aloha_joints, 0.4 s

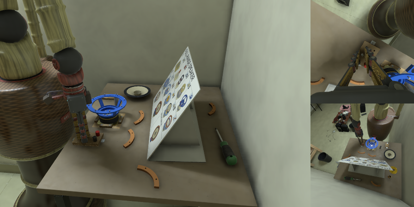R joints 21 10 39 117 1 13 -64, 383 -134 37, 0 0 -100, -67 74 0, 17. Torso joints 243. Camera 828 -681 539, -26 83 -49, 95 30 -1
[0.367, 0.178, 0.682, 2.046, 0.017, 0.232, -1.117, 0.13, 0.243]

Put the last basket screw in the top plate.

[0.361, 0.178, 0.683, 2.047, -0.009, 0.224, -1.085, 0.00, 0.243]
